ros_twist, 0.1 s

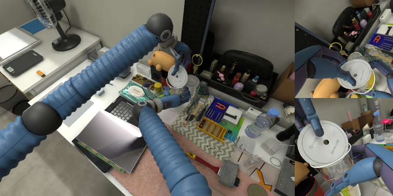R 1045 74 108, 86 31 -41, 38 -92 8, 89, tips 15 -11 142, 23 93 142, 5 92 142, -10 89 137. L 1048 72 230, -8 2 -100, -95 30 9, 24, tips 15 -22 145, 23 -61 142, 6 -62 142, -10 -61 137. Camera 594 -157 714, 44 41 -80, 60 -80 -8

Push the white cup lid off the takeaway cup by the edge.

right_twist: {linear: {x: 0.000, y: 0.000, z: 0.000}, angular: {x: 0.00, y: 0.00, z: 0.00}}
right_gripper: {position: 0.073}
right_thumb: {thumb_x: 0.000, thumb_y: 0.000, thumb_z: 0.000}
right_index: {index_x: 0.000, index_y: 0.000, index_z: 0.000}
right_middle: {middle_x: 0.000, middle_y: 0.000, middle_z: 0.000}
right_ring: {ring_x: 0.000, ring_y: 0.000, ring_z: 0.000}
left_twist: {linear: {x: 0.006, y: -0.007, z: 0.004}, angular: {x: 0.00, y: 0.00, z: 0.00}}
left_gripper: {position: 0.015}
left_thumb: {thumb_x: 0.000, thumb_y: -0.017, thumb_z: 0.003}
left_index: {index_x: 0.003, index_y: 0.016, index_z: 0.000}
left_middle: {middle_x: -0.001, middle_y: 0.014, middle_z: 0.000}
left_ring: {ring_x: 0.001, ring_y: 0.017, ring_z: 0.000}
